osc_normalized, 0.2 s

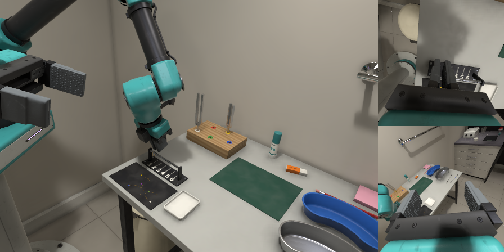R 495 -224 339, 97 4 -23, 5 -100 0, 94. L 569 106 61, 20 28 -94, 81 -58 0, 8. Camera 700 -536 480, -6 88 -47, 99 10 6

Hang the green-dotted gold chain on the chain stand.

[0.000, 0.000, 0.000, 0.000, 0.000, 0.000, -1.00, 0.000, -0.008, 0.057, 0.000, 0.000, 0.000, 0.81]
